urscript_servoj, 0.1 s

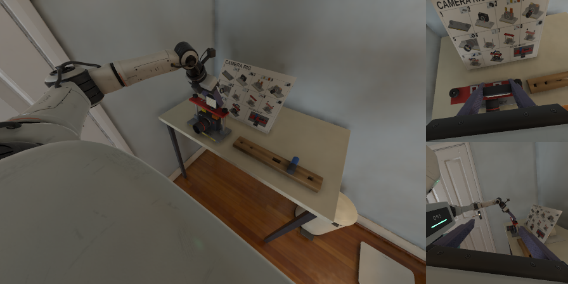R joints 32 40 1 101 -54 86 -29, 434 -166 1195, 2 100 -7, 94 -4 -34, 128. L joints 75 66 -72 90 -107 65 21, 608 412 992, 53 -3 -85, -6 -100 0, 67. Torso joints 395. Base. Head 38 48. Camera 132 48 1363, 53 41 -74, 62 -79 0
servoj([0.5570, 0.7063, 0.0152, 1.7572, -0.9368, 1.4924, -0.5041]) # right
rq_move(0) # right
servoj([1.3123, 1.1577, -1.2501, 1.5711, -1.8618, 1.1298, 0.3689]) # left
rq_move(121) # left
set_torso([0.395])
set_base([0.000, 0.000, 0.0000])
set_head([0.6645, 0.8360])

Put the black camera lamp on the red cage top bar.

servoj([0.5586, 0.7058, 0.0139, 1.7559, -0.9374, 1.4924, -0.5039]) # right
servoj([1.3141, 1.1380, -1.2501, 1.5424, -1.8632, 1.1277, 0.3585]) # left
rq_move(141) # left
set_base([0.000, 0.000, -0.0004])
